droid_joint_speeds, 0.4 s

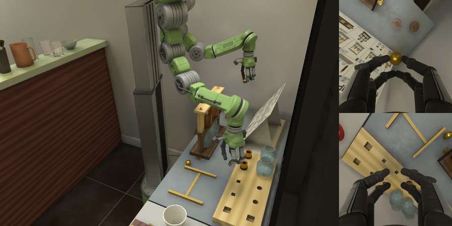R joints 46 -5 39 64 139 120 -26, 370 -502 152, 0 0 -100, -48 88 0, 24, tips 19 -20 146, 18 20 147, -18 20 146, -18 -20 147. L joints -7 -14 46 81 124 140 60, 473 154 238, 8 2 -100, -30 95 -1, 23, tips 18 19 146, 18 -20 147, -18 -6 142, -18 6 142. Torso joints 835. Base. Camera 310 -1341 878, -20 84 -51, 98 19 -6

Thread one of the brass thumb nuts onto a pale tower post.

[0.00, 0.00, 0.00, 0.00, 0.00, 0.00, 0.00, 0.81, 0.000, 0.000, 0.000, 0.000, 0.000, 0.000, 0.000, 0.000, 0.000, 0.000, 0.000, 0.000, 0.07, -0.12, 0.57, -0.20, -0.59, 0.66, -0.09, 0.94, 0.000, 0.000, 0.000, 0.000, 0.000, 0.000, 0.000, 0.000, 0.000, 0.000, 0.000, 0.000, 0.000, 0.000, 0.000, 0.000]
